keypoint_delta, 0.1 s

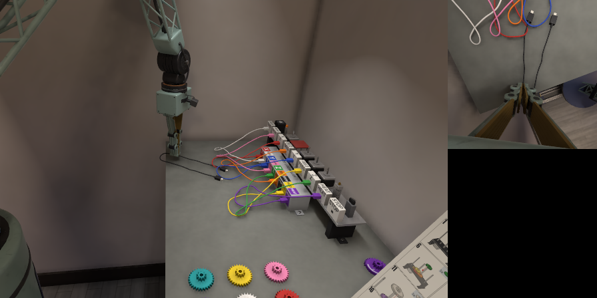R -149 532 1009, 1 100 0, -33 0 -94, 2. Base. Camera 573, 3 45 89, 100 -8 0

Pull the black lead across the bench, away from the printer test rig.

R462498511496500495498500504 B500500500
